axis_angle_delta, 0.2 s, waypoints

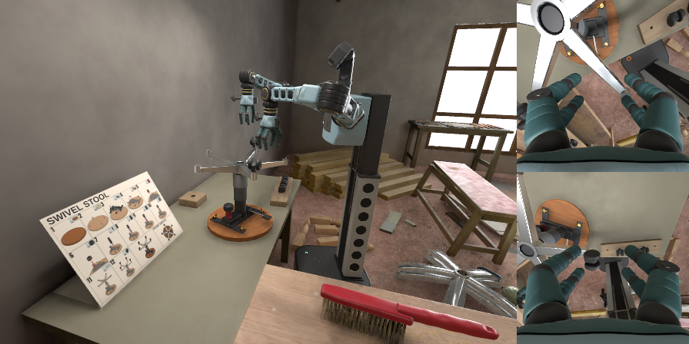R 535 4 470, 0 0 -100, -22 -98 0, 58, tips 19 -37 131, 19 37 131, -19 37 131, -19 -36 131. L 410 247 402, 1 0 -100, -64 -77 -1, 57, tips 19 36 131, 19 -37 131, -19 -37 131, -19 37 131. Base. Camera 384 1359 670, 6 -94 -34, -100 -7 2

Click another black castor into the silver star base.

right position: 0.0 0.0 0.0; rotation: 0.97 -0.25 0.00 0.1; gripper: 5.7; thumb: 0.0 0.0 0.0; index: 0.0 0.0 0.0; middle: 0.0 0.1 0.0; ring: 0.0 0.0 0.0
left position: -2.0 -7.4 -3.6; rotation: -0.05 0.05 -1.00 11.5; gripper: 5.7; thumb: 0.0 0.0 0.0; index: 0.0 -0.1 0.0; middle: 0.0 0.0 0.0; ring: 0.0 0.1 0.0
base: 0.0 0.0 0.0
